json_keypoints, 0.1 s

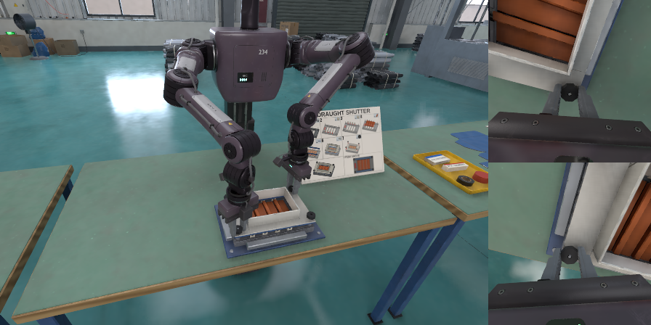R 616 -176 870, 0 0 -100, -37 93 0, 26. L 470 69 870, 0 0 -100, -98 -21 0, 26. Base. Camera 1129 -311 1449, -81 23 -54, 26 97 3
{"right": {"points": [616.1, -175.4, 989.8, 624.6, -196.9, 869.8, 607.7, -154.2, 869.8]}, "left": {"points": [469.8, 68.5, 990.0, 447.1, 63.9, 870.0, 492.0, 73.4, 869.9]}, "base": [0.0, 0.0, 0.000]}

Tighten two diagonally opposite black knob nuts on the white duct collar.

{"right": {"points": [616.2, -175.4, 989.8, 626.3, -202.5, 869.8, 605.9, -148.3, 869.8]}, "left": {"points": [469.7, 68.5, 990.2, 440.9, 62.8, 870.3, 497.6, 74.7, 870.1]}}
